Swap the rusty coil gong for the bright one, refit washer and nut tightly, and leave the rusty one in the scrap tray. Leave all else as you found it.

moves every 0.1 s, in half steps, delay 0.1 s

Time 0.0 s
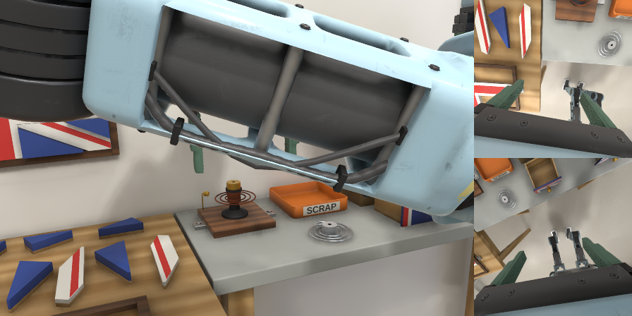C515 R589516390500600501599500517110e664478404 L504538379500600499598500518110e476495309

hold
R500494500e496506505 L500494500
R500482500e492510509 L500482500e505472494
R500468500e488504511 L500468500e509450492
R501456498502500501500e486492507 L501454498502500501500e510438490
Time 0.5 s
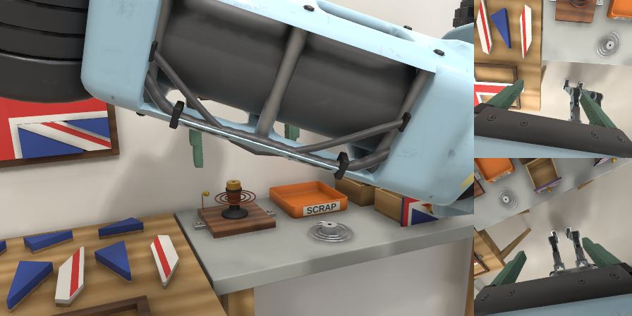C515 R589512390500600501599500517110e662479405 L504534379500600500598500518110e477489308

R501450498e487482503 L501448498e510436490
R500452500e490476500 L500450500e511438493
R500458500e491474498 L499458502e508444496
R500462500501500498500e494472498 L500462500e507448495
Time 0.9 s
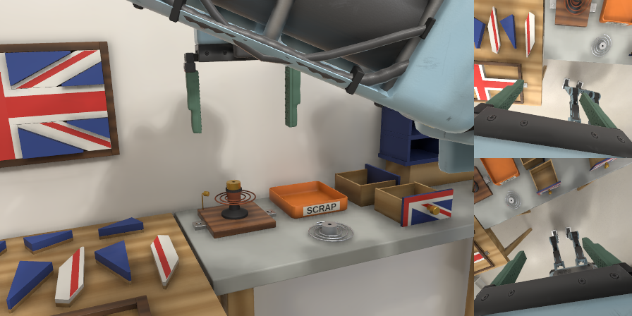C515 R589502389499600501598500517110e660474405 L504523379500600500598500518110e479475306

R500460500e495470496 L500460500e507446495
R500460500e495470496 L500460500e507444495
R500460500e497470495 L500460500e508442494
R500464500e498474496 L500464500e508442496
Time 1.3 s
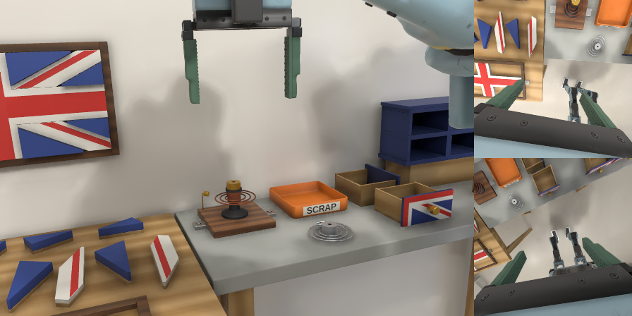C515 R589492389500600502598500517110e659467404 L504514379500600500598500518110e481463305

R499474502e500480497 L500474500e507444498
R499492504497500500500e499494502 L499492502498500499500e504464501
Re497508503
hold
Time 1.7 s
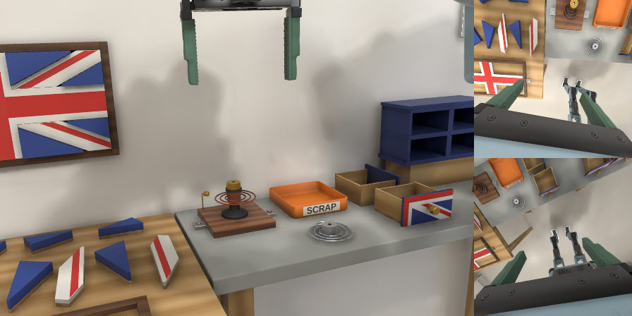C515 R589490390500600500598500517110e659466404 L504512379500600499598500518110e482455306

hold
hold
hold
hold
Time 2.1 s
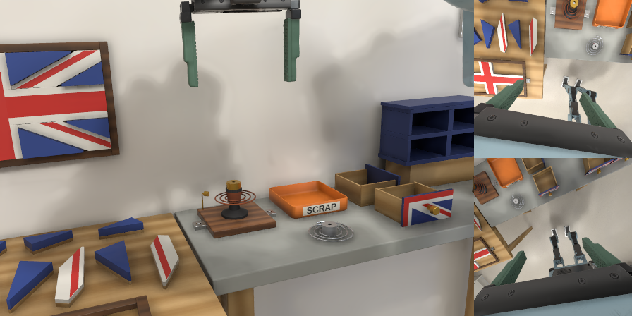C515 R589490390500600501598500517110e659466404 L504511379500600500598500518110e482455306

L494500501
L487500500501500498500
L481502498503498497500e495510488
L476502498505498497500e493514484
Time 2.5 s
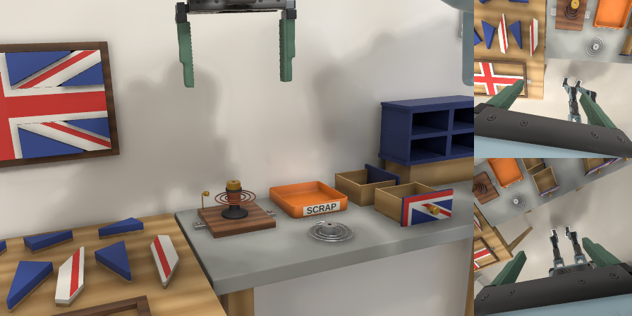C515 R589490390500600501598500517110e659466404 L501512379501600500598499518110e481457304

L470504499507498495500e491520480
L463508498505498494500e489528478
L458512497506498492500e488534480
L454516496506498492500e486540476
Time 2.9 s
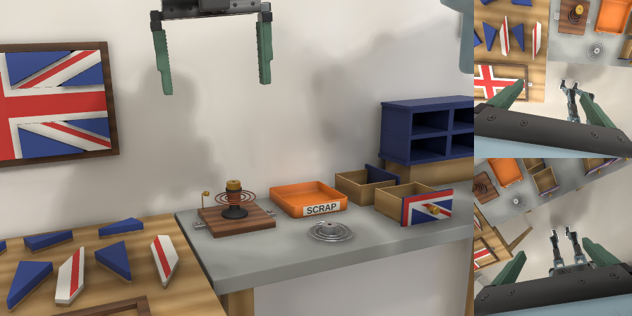C515 R589490390500600501598500517110e659466404 L494513379506600505598493519110e478463300

L454520496508500491500e487544479
L456526497508502491500e487550481
L458532501508502491500e486556489
L461540504507504488500
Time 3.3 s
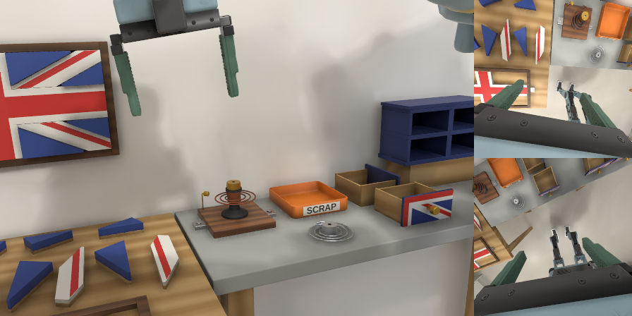C515 R589490390500600501598500517110e659466404 L484519378514598511597484518110e475474296

L465548508507508488500e488562498
L473554514506510489500e490564510
L481556520506512489500e490566518
L490558528508516491500
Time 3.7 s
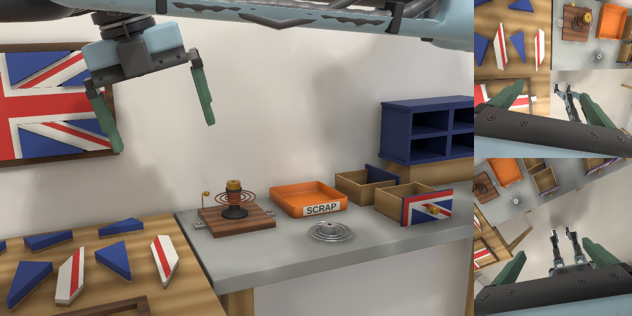C515 R589489390500600501598500517110e659466404 L478531381524596515596474510110e473489297

L499558536506520492500e495560535
L508560540505522494500e499558546
L518556551505526494500e502556554
L525556554505530497500e505546563
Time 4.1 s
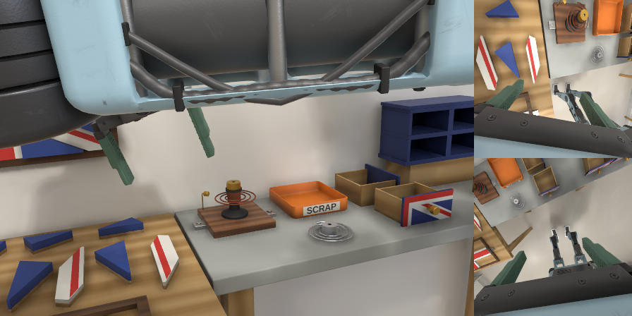C515 R589489390500600501598500517110e659466404 L479543390532594514595469492110e473501307

L529546560504532501500e508534566
L533538561503532503500e511526571
L537528562503532505500e514518571
L537522562504534508500e517508571
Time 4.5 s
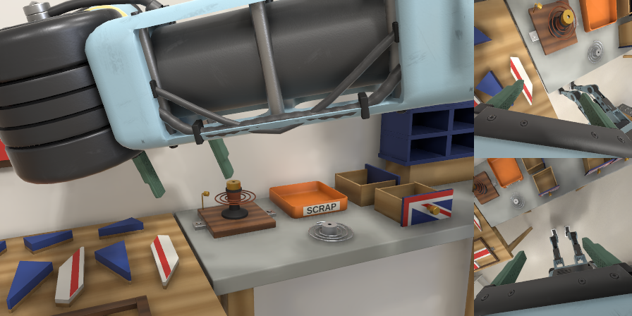C515 R589489390500600501598500517110e659466404 L486552403534594508590470468110e475507323

L535514562504534511500e518500572
L533506561504532514500e520492571
L531500557503532515500e522486567
L527492553503530515500e523478563
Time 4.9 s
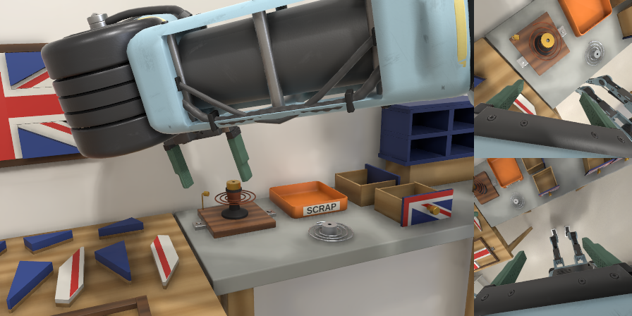C515 R589490390500600501598500517110e659466404 L494554417526596503581479445110e480506338

L522486549503528515500e524474556
L517484545502526517500e525476552
L514480540502524517500e523472545
L510480534502520517500e521472538
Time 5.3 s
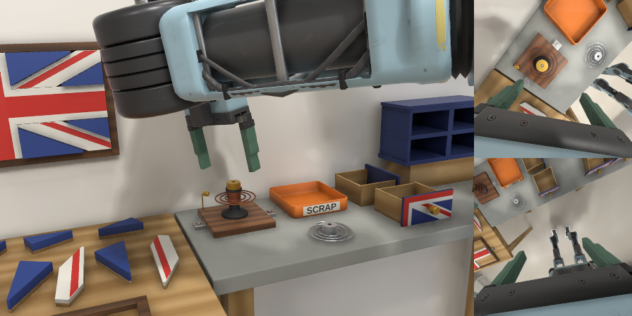C515 R589490390500600501598500517110e659466404 L498551427515599500570489429110e485500350

L506476531502518517500e519472531
L505480525501516514500e517476527
L502482523501512511500e515480523
L502484517502508510500e510482516
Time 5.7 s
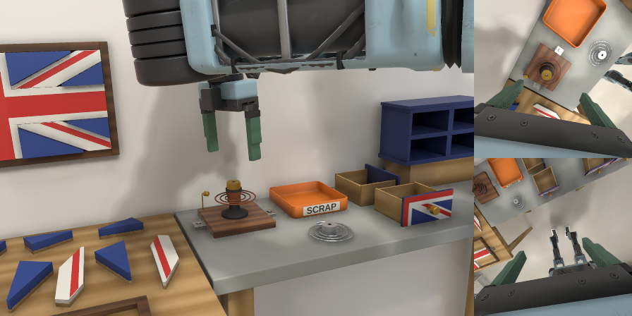C515 R589489390500600501598500517110e659466404 L499546433504600500562498421110e489495356

L500490510501506508500
L501492506
L500496503
hold
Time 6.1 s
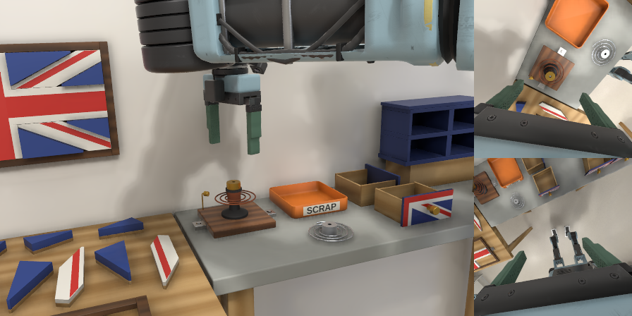C515 R589489390500600501598500517110e659466404 L499544434500600500560500420110e490493358

L500500500
hold
L500502500500504500460
L499506504500528500460
L498516509500554500460
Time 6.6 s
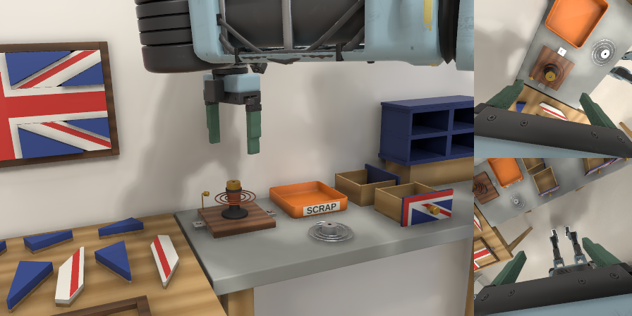C515 R589489390500600501598500517110e659466404 L499545434500600500556500417097e490494358

L500536510500566500460
L498556509500568500466
L499566504500570500500e505522504
L499566502500570500500e503520503
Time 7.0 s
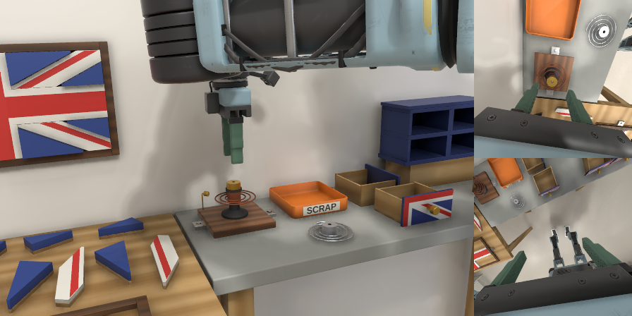C515 R589490390500600501598500517110e659466404 L498554436500600500510500401042e492498360

L500550500500570500500e503518500
L501532498500566500500e501514498
L500512503502542501500
L500506500
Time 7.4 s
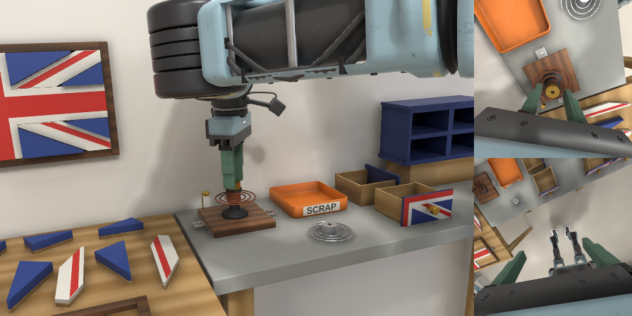C515 R589489390500600501598500517110e659466404 L498563436500600500462500408042e492501360

L500500500500502500500
hold
hold
L500500500500500500494
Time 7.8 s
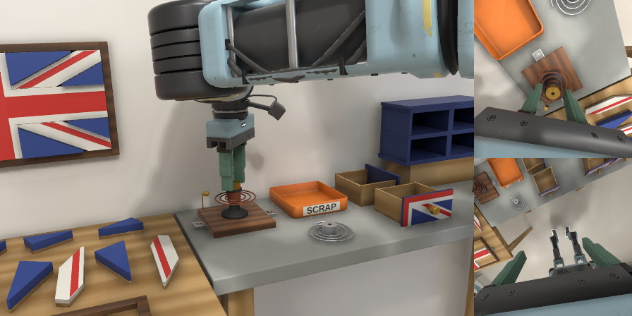C515 R589490390500600501598500517110e659466404 L498563436500600500459500409042e492501360

hold
hold
hold
L500502500500500500464
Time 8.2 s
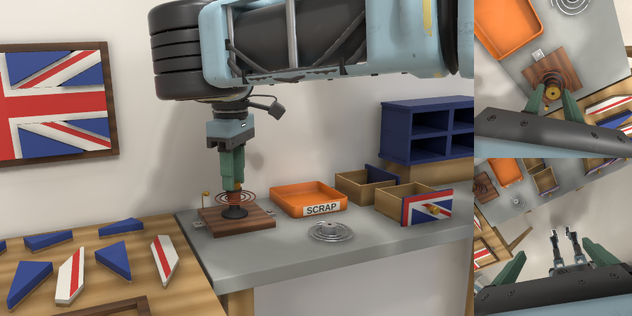C515 R589490390500600501598500517110e659466404 L498564436500600500459500409036e492501360

hold
hold
hold
L500500500500494500500
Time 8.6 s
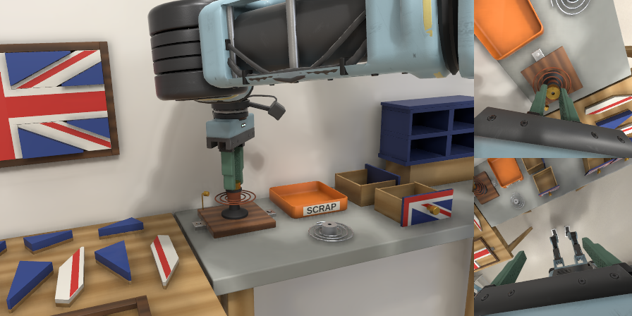C515 R589489390500600501598500517110e659466404 L498564436500600500459500409024e492501360

L500500500500454500500
L500500500500408500500
L500500500501388498500e498498499
L500500500501384498500
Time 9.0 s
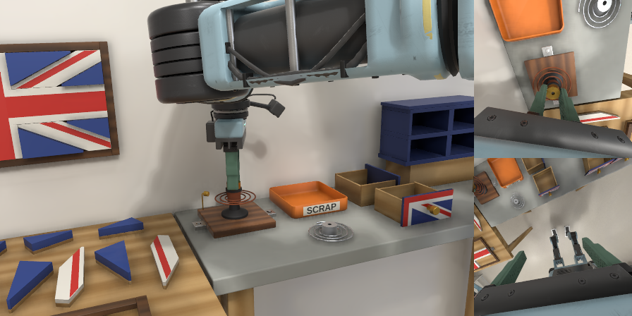C515 R589489390500600501598500517110e659466404 L498564436500600500514500401024e492501360

L500500500500382500500
L500500500500382500500
L500500500500382500500e500498500
L500500500500382500500
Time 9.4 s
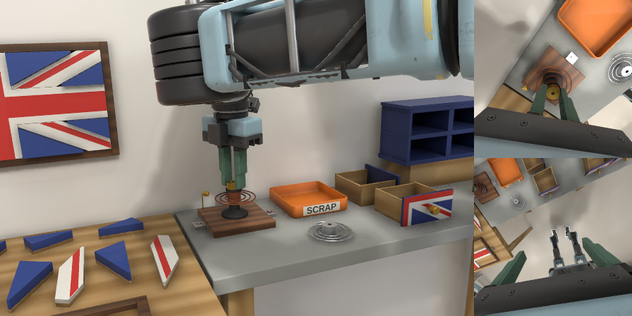C515 R589490390500600501598500517110e659466404 L498564436500600500586500449024e492502360

L500500500500382500500
L500500500500382500500
L500500500500382500500e500498500
L500500500501384498500
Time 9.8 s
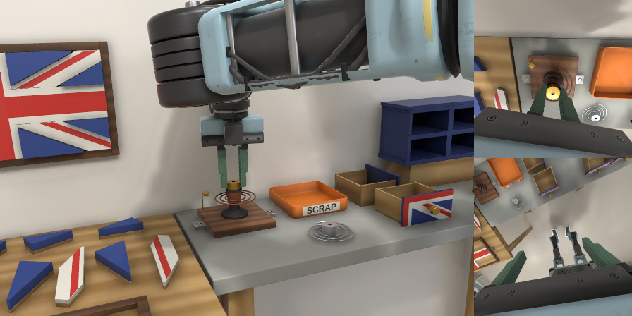C515 R589490390500600501598500517110e659466404 L498563436500600500594500534024e492502360

L500500500501382498500
L500500500500382500500e500500497
L500500500501382498500
L500500500501382498500
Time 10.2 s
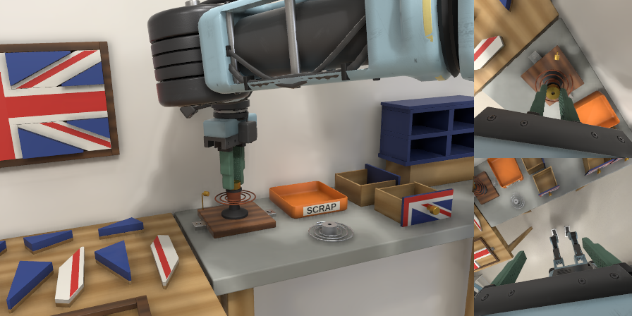C515 R589490390500600501598500517110e659466404 L498563436500600500533500595024e492503360

L500500500500382500500e500500497
L500500500500394500510
L500500500500472500500
L500500500500562500500
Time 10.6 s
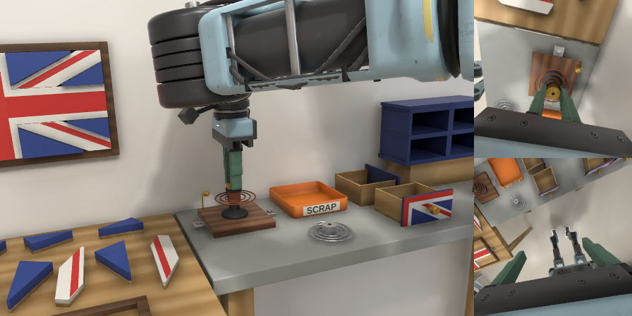C515 R589489390500600501598500517110e659466404 L498563436500600500473500596034e493503360

L500500500500606500500
L500500500500616500500e498494499
L500500500500618500500
L500498500500618500500
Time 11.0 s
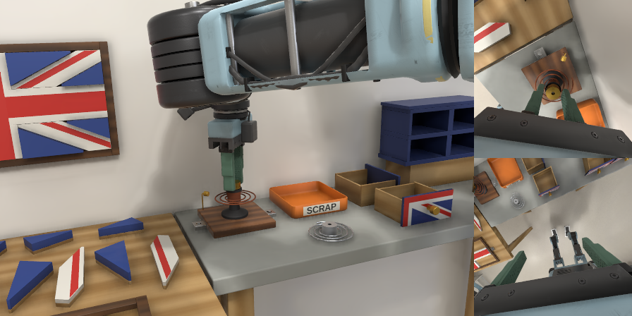C515 R589490390500600501598500517110e659466404 L498563436500600500553500585034e492502360

L500500500500618500500e500496500
L500502500500618500500
L500500500500618500500
L500500500500618500500e498496499
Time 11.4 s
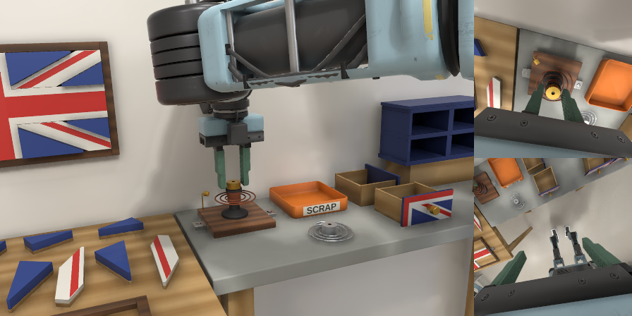C515 R589490390500600501598500517110e659466404 L498563436500600500599500512034e492502360

L500500500500618500500
L500500500502616501500
L500500500502616501500
L500500500500618500500e502494501
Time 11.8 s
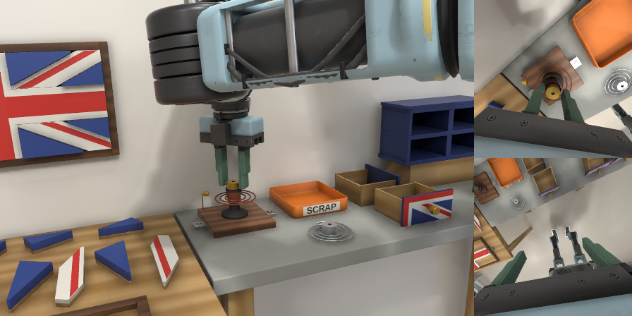C515 R589489390500600501598500517110e659466404 L498563436500600501572500431034e492502359

L500500500499618502500
L502498501499618502500
L501502498500618500500
L500500500500606500466e498494499
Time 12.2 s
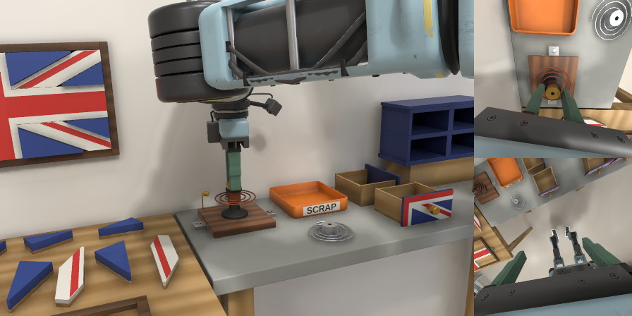C515 R589490390500600501598500517110e659466404 L499563436500600500491500400034e492502360

L497500500500528500500
L500498500500438500500
L500498500500392500500
L500498500500382500500e500498497
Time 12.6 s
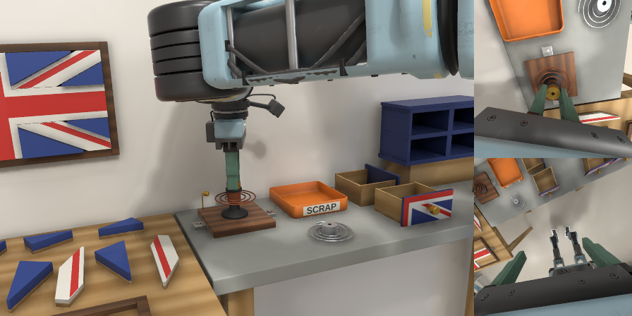C515 R589489390500600501598500517110e659466404 L498564436500600500514500401024e492502360

L500498500500382500500
L500498500500382500500
L500498500500382500500
L500498500500382500500e500498500
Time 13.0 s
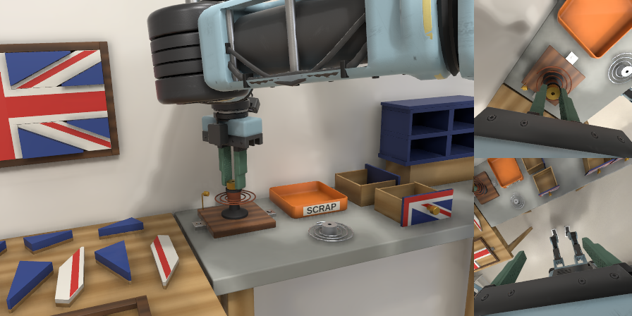C515 R589490390500600501598500517110e659466404 L498564436500600500586500449024e492502360

L500498500500382500500
L500498500500382500500
L500498500500382500500e500498500
L500498500500382500500
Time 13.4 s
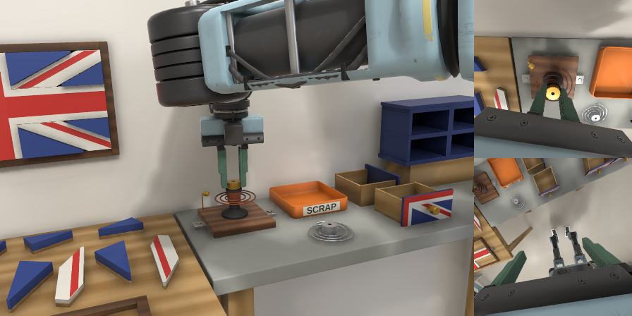C515 R589490390500600501598500517110e659466404 L498564436500600500594500534024e492502360

L500498500501382498500
L500498500501382498500
L500498500500382500500e500498497
L500498500500382500500
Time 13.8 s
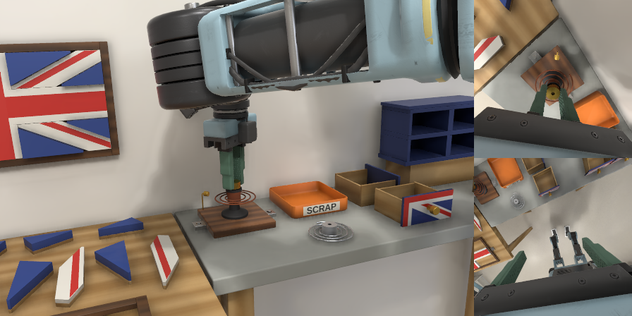C515 R589489390500600501598500517110e659466404 L498563436500600500532500595024e492503360

L500498500500382500500
L500498500500388500500e500500500
L500498500500428500500
L500498500500472500500
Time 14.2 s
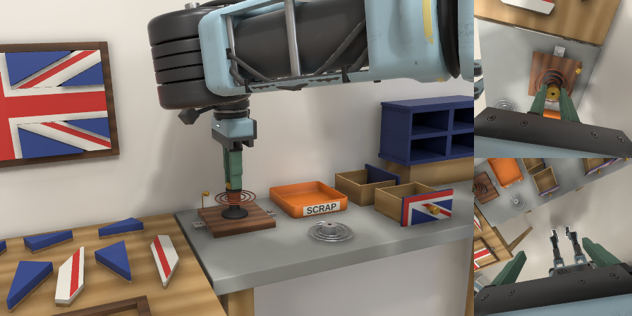C515 R589490390500600501598500517110e659466404 L498563436500600500460500591024e493503360

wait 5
L500496500
hold
hold
L500496500500550500510
L500496500500598500500
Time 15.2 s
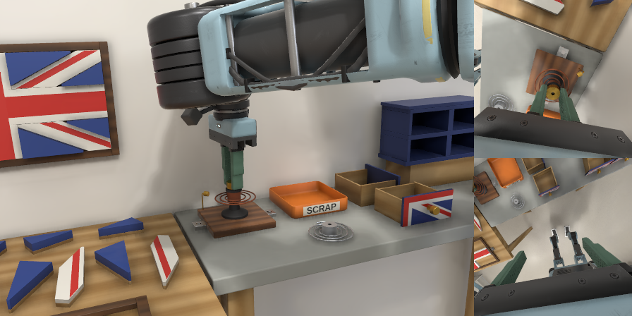C515 R589490390500600501598500517110e659466404 L498563436500600500462500592026e492503360

L501500498500616500500e498494499
L501502498500618500500
L500500500500618500500
L500502500500618500500
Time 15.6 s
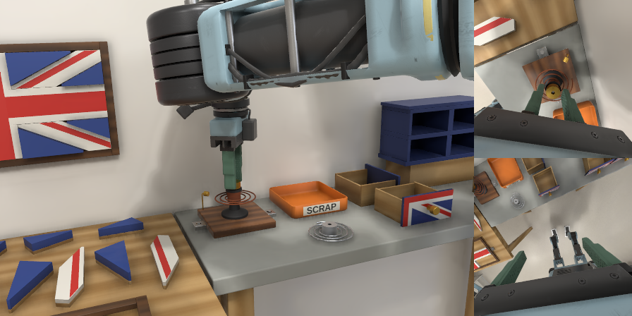C515 R589490390500600501598500517110e659466404 L498563436500600500546500589034e492502360

L500502500500618500500e500494500
L500500500500616500500
L500498500500616500500
L500500500500618500500
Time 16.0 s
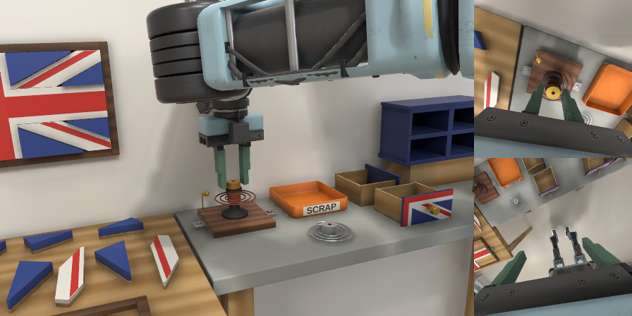C515 R589489390500600501598500517110e659466404 L498563436500600500598500521034e492502360

L500500500502618501500e499496502
L500502500502618501500
L500500500500618500500
L500500500499618502500
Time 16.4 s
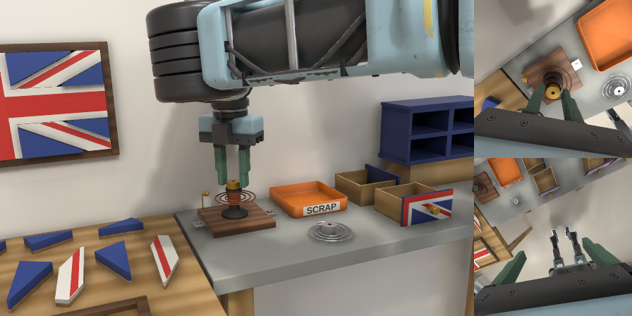C515 R589489390500600501598500517110e659466404 L498563436500600500578500437034e492502360

L500500500500618503500e499494502
L500500500500616500500
L500498500500616500500
L500498500500602500466
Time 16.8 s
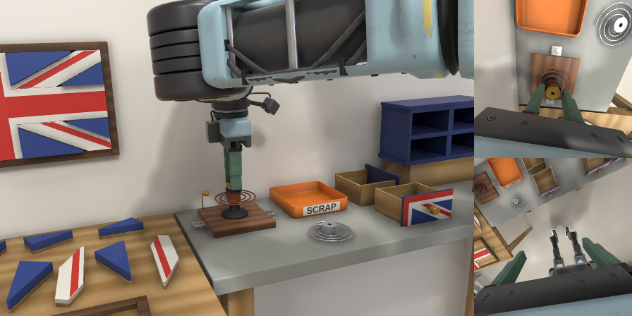C515 R589490390500600501598500517110e659466404 L498563436500600500501500400034e492501360

L500500500500520500500e500496500
L500500500500430500500
L500500500500390500500
L500500500500384500500e500500500
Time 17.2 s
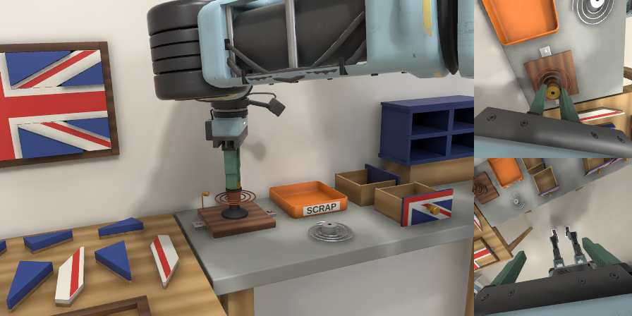C515 R589489390500600501598500517110e659466404 L498563436500600500506500400025e492502360

L500500500500382500500
L500500500500382500500
L500500500500382500500e500498500
L500500500500382500500
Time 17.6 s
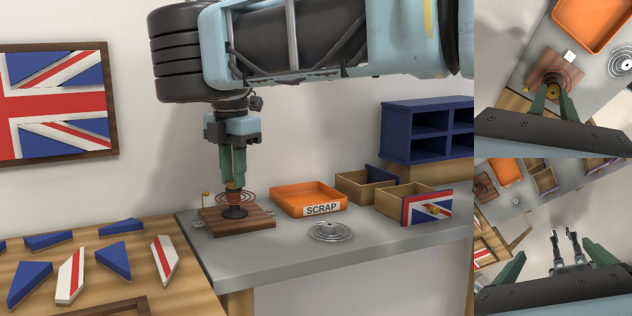C515 R589490390500600501598500517110e659466404 L498563436500600500581500441025e492501360

L500500500500382500500
L500500500501384498500
L500500500501384498500e498498499
L500500500500382500500
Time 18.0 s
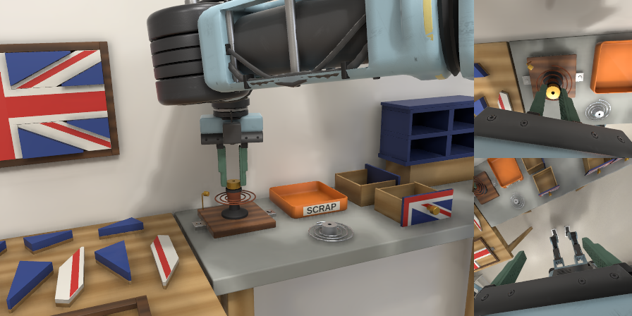C515 R589490390500600501598500517110e659466404 L498563436500600500597500525025e492502360

L500500500500382500500
L500500500501382498500
L500500500501382498500e498498499
L500500500501382498500
